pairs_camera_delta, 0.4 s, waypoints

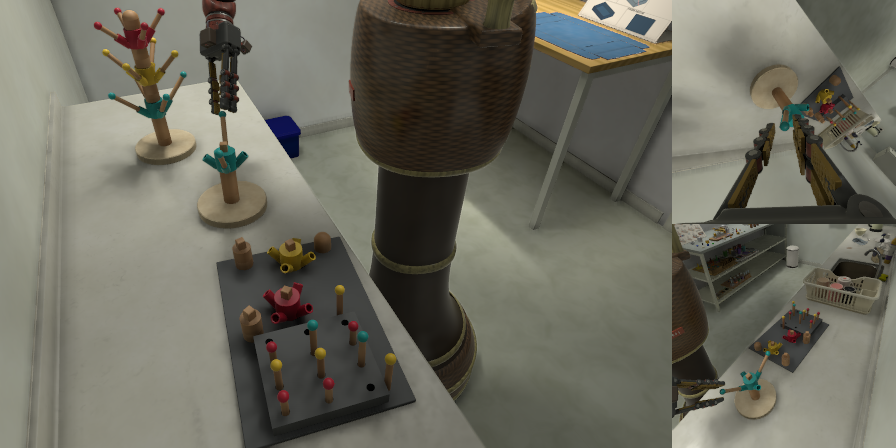R -265 -279 1079, 5 100 -8, 83 -8 -55, 29. Base. Camera 697, -1 -76 -65

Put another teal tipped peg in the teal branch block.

position x=+28 y=-1 z=-85 rotation rx=+5.0 ry=-1.8 rz=-3.8 | base forward=+0 left=+0 turn_left=+0.0
